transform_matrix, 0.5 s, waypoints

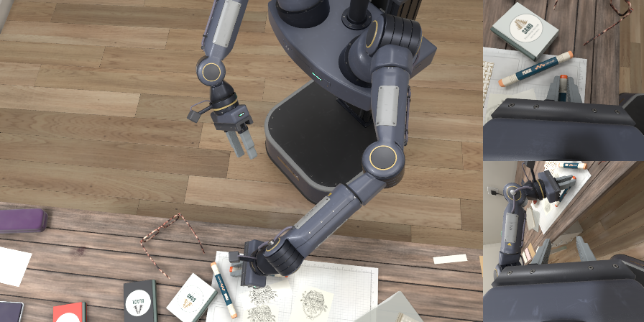R 525 177 213, 14 71 -69, 19 -70 -69, 51. L 709 350 24, 41 -40 -82, -69 -72 1, 15. Camera 798 672 1342, -20 -39 -90, -79 61 -8
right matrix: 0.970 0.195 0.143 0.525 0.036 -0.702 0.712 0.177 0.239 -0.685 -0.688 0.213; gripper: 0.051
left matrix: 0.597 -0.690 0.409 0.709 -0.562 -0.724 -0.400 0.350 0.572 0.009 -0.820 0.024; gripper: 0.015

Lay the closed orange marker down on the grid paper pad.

right matrix: 0.970 0.196 0.141 0.524 0.038 -0.702 0.712 0.177 0.238 -0.685 -0.688 0.213
left matrix: 0.597 -0.690 0.410 0.709 -0.567 -0.724 -0.393 0.350 0.568 0.002 -0.823 0.022; gripper: 0.036
